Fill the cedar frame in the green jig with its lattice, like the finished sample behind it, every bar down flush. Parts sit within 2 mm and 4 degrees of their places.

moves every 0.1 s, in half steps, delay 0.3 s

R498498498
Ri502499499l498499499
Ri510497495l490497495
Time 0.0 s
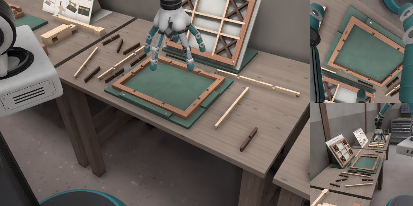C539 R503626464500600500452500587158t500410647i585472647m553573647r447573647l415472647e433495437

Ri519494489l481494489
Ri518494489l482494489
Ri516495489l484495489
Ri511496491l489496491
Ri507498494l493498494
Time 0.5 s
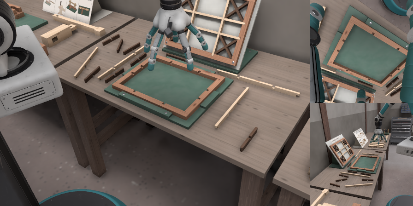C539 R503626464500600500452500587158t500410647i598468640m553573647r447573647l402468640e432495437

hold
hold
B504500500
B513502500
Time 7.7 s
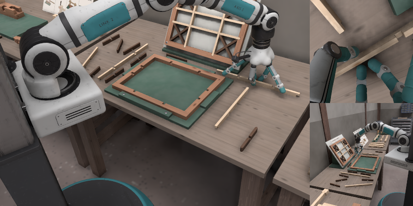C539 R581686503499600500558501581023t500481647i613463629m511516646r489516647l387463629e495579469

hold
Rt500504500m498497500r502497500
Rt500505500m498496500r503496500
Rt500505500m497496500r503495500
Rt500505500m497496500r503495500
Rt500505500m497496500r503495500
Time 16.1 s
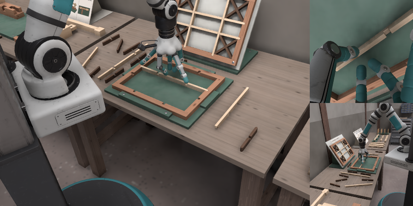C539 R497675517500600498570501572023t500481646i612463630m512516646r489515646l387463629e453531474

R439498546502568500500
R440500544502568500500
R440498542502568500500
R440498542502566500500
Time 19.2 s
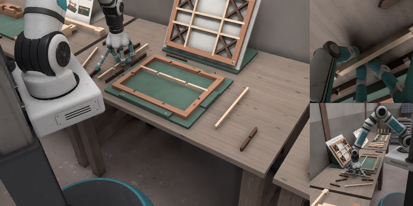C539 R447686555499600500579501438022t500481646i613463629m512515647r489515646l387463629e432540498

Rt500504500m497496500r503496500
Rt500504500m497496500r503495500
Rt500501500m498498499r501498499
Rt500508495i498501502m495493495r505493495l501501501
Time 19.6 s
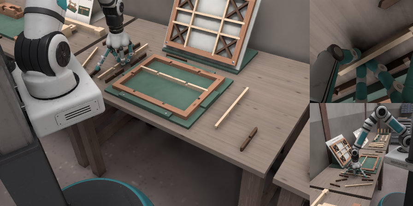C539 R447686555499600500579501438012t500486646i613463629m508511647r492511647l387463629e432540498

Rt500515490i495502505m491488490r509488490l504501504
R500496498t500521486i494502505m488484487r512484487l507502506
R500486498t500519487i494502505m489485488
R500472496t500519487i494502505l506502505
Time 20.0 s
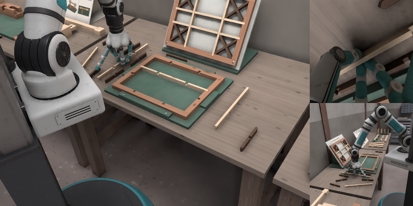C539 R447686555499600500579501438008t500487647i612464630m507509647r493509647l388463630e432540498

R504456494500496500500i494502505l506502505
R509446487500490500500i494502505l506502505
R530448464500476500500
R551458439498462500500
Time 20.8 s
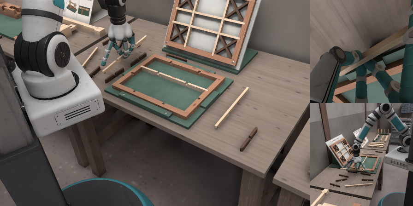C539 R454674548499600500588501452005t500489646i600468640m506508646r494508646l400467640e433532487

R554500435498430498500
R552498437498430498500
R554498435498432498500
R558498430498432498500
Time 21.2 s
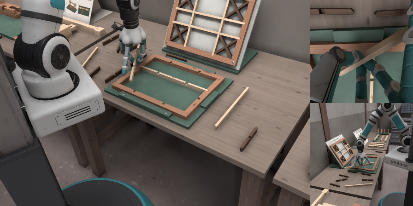C539 R467672532499600500600501499005t500489646i600468640m506508646r494508646l400467640e438528479

R566498422498434500500
R569500416498438500500
R565504420500450498500
R554506433500464498500
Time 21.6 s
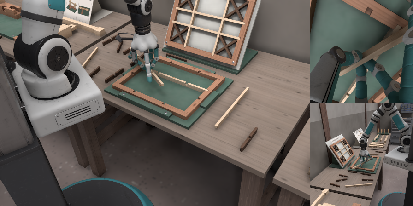C539 R479672519500600499588500548005t500489646i600468640m506508646r494508646l400467640e443526473

R537508454498480498500
R522510473498492498500
R509508487
R502502494
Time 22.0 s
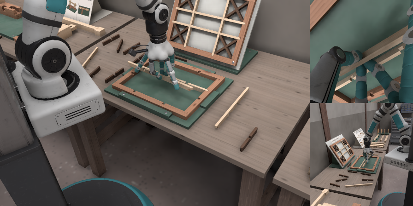C539 R493673503501600499565500576005t500489646i600468640m506508646r494508646l400467640e449526466

hold
hold
R500506500
R500516500500498498500
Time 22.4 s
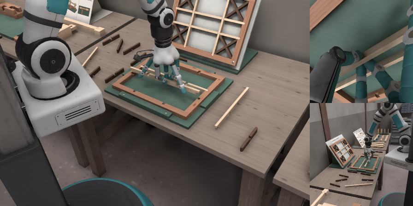C539 R496675499501600498562501579005t500489646i600468640m506508646r494508646l400467640e451527466

R498520498
R498516496500500498500
R500510498
R500508498
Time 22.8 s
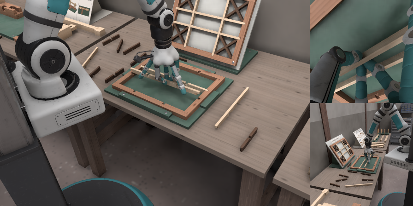C539 R496677499502600498561500579005t500489646i600468640m506508646r494508646l400467640e452528467

R500504500
R502502500
R502502502
hold
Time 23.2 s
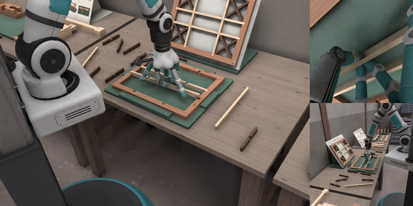C539 R496680499503600498561500579005t500489646i600468640m506508646r494508646l400467640e454529468

R498502500
R498504500502500502500
R498506498502500504500
R500508496504500504500
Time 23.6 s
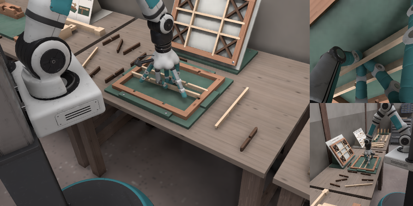C539 R496681500503600498561500579005t500489646i600468640m506508646r494508646l400467640e454530469

hold
R498502496502502502500
R496500496
R498500494
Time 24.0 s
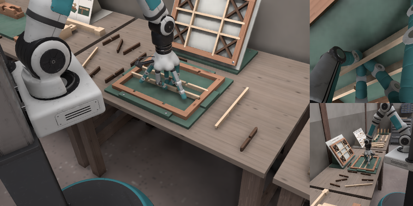C539 R496682500501600499561500579005t500489646i600468640m506508646r494508646l400467640e456531469

R500502496
R500504498500500502500
R500502500
hold
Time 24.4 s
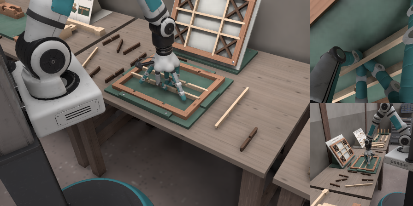C539 R496683500500600500562500578005t500489645i600468640m506508646r494508646l400467640e456531469

hold
hold
Rt500510494m495492494r506492494
Rt500499500m500499500r500499500
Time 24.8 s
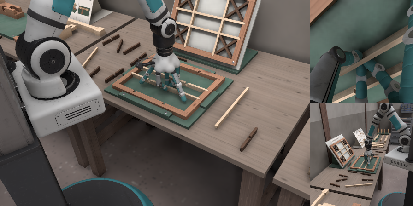C539 R496684500499600500562500578005t500489645i600468640m506508646r494508646l400467640e457532470

Rm500501500r500501500
Rm500501500r500501500
Rt500500499m500501499r500501499
Rm500501499r499501499
Rt500497499m501502499r498502499
hold
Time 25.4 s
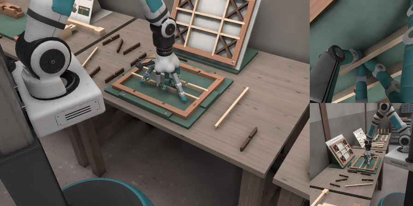C539 R496684500499600500562500578009t500487646i600468640m507510647r493510647l400467640e457532470

Rt500498500i501500499m501502500l499500499
Rt500499501i507498495m502502501r499502501l493498495
Rl490497492
Rt500500501i508497493
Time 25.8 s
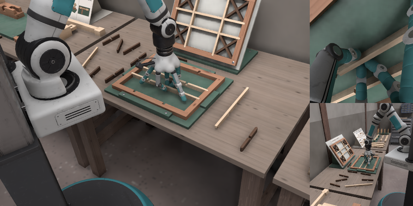C539 R496684500499600500562500578014t500484645i600468640m508512646r492512646l400467640e457532470

Ri506498494r499501500l493498494
Ri506498494
Ri505498496l497499497
R500494498t500497500m502503500r498502500
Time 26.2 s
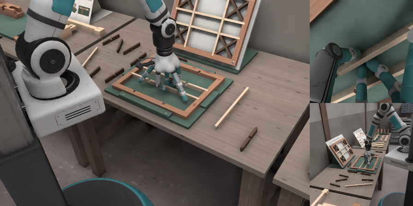C539 R496684500499600500562500578017t500484646i606466635m510513647r491513647l392465634e457532470

R500482498
R504468496500502500500m501502500
R508456492500508500500l499500499
R527456482500520500500
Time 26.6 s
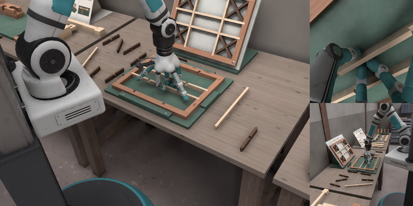C539 R496683500499600500562500578018t500483646i613463629m510514647r490514646l388464630e457532470

R556464467500534500500
R576476457500548500500
R579486453500558500500
R574494456500564500500
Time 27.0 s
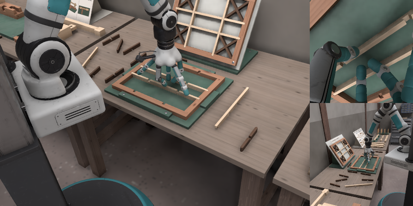C539 R498676498499600500567500574023t500481646i613463629m511516647r489515646l388464629e453528465

R568498458500564498500
R562498462500564498500
R560498464498566500500
R562498464498566500500
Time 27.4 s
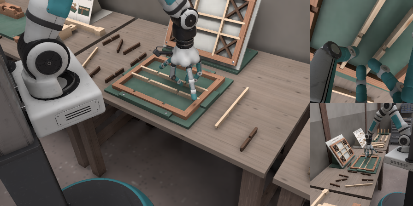C539 R516672488499600501593501536023t500481646i613463629m511516647r489515647l387464629e461530459

R564500464500564498500
R570500460500564498500
R579502453500564500500
R581506453500554500500
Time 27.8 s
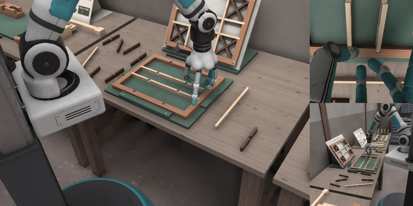C539 R528672482499600500600501494023t500481646i613463629m511516647r489515647l387464629e466533457

R572514458500542498500
R552518467498528498500
R529518480498514498500
R512514491
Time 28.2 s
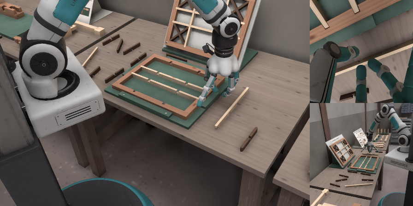C539 R547674472499600501585501447023t500481646i613463629m511516647r489515647l387464629e477541453

R504506498
hold
R498498500
hold
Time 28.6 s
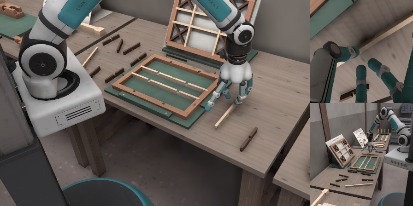C539 R553677468500600500580500439023t500481646i613463629m511516647r489515647l387464629e480544452

hold
R498514500
R498528500
R498534500
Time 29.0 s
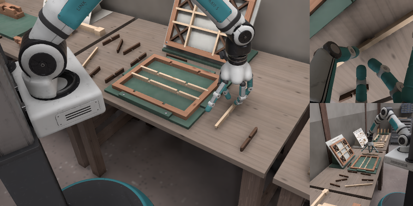C539 R553677468500600500580500440023t500481646i613463629m511516647r489515647l387464629e480544452

R498530498502500500500
R498524498
R500514498
R500506500500500500500
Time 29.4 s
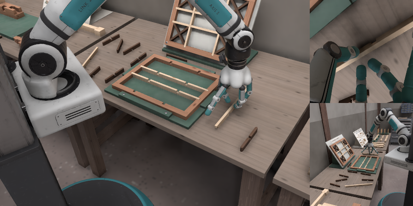C539 R553682468500600500580500440023t500481646i613463629m511516647r489515647l387464629e482547453

hold
hold
hold
Rt500503500m498497500r502497500
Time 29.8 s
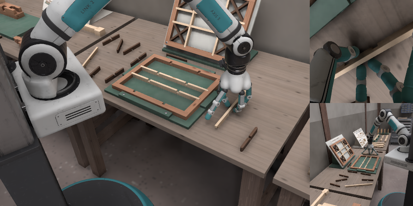C539 R553686468500600500580500440023t500481646i613463629m511516647r489515647l387464629e484549453

Rt500505500m497496500r503496500
Rm497496500r503496500
Rt500505500m497496500r503496500
Rt500505500m497496500r503496500
Rt500505500m497495500r503496500
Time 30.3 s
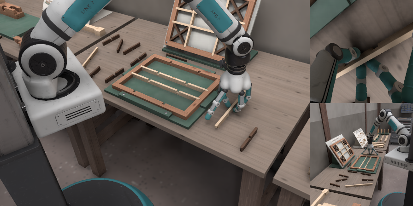C539 R553686468500600500580500440016t500484646i613463629m509513647r490513647l387464629e484549453

Rt500501499m499498499r501499499
Rt500508495i499500501m495493495r505493495l502500502
Rt500516489i496501503m491488490r509488490l505501504
Rt500521485i493502506m489484487r512484487l506502505
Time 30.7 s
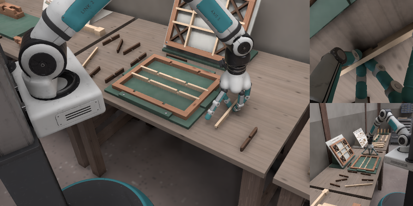C539 R553686468500600500580500440009t500488647i613463629m507510648r493510647l387464629e484549453

R498492498t500520486i494502505m489485488r511485488l506502505
R498482498t500519487i494502505l506502505
R498468500i494502505l506502505
R498454500i494502504l506502504
R483448511i494502504l506502504
